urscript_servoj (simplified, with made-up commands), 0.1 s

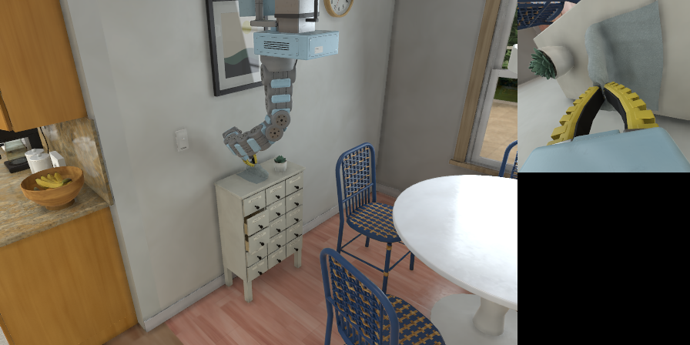R joints 32 0 -29 23 -86 -25 -29, 505 -176 910, -2 -52 -85, 2 85 -52, 2. Torso joints 461. Base. Camera -1074 1216 1857, 67 -61 -43, -68 -73 -4
servoj([0.5573, -0.0041, -0.5114, 0.4042, -1.4993, -0.4326, -0.5051])
rq_move(250)
set_torso([0.461])
set_base([0.000, 0.000, 0.0000])

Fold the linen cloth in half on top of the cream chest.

servoj([0.4895, -0.0043, -0.4601, 0.3644, -1.5685, -0.4254, -0.2540])
rq_move(242)
